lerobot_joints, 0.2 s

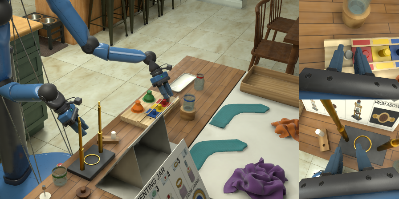R joints 21 -15 127 20 -80 149, 446 -276 146, 59 13 -80, 21 -98 0, 33. L joints 11 26 61 28 -57 133, 708 243 68, 58 -29 -76, -46 -89 0, 28. Torso joints 717. Base. Camera 1002 -1492 1133, -19 83 -53, 97 25 4
{"right_j1.pos": 20.8, "right_j2.pos": -15.1, "right_j3.pos": 126.8, "right_j4.pos": 19.5, "right_j5.pos": -79.9, "right_j6.pos": 149.3, "right_grip.pos": 35, "left_j1.pos": 10.6, "left_j2.pos": 26.0, "left_j3.pos": 61.4, "left_j4.pos": 28.1, "left_j5.pos": -56.8, "left_j6.pos": 133.0, "left_grip.pos": 29, "t1.pos": 716.8, "forward.pos": 0.0, "left.pos": 0.0, "turn_left.pos": 0.0}

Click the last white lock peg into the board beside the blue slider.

{"right_j1.pos": 19.6, "right_j2.pos": -16.9, "right_j3.pos": 129.0, "right_j4.pos": 20.2, "right_j5.pos": -80.6, "right_j6.pos": 148.2, "right_grip.pos": 35, "left_j1.pos": 11.3, "left_j2.pos": 23.7, "left_j3.pos": 68.0, "left_j4.pos": 27.4, "left_j5.pos": -60.9, "left_j6.pos": 134.5, "left_grip.pos": 29, "t1.pos": 716.8, "forward.pos": -0.1, "left.pos": -0.1, "turn_left.pos": 0.0}
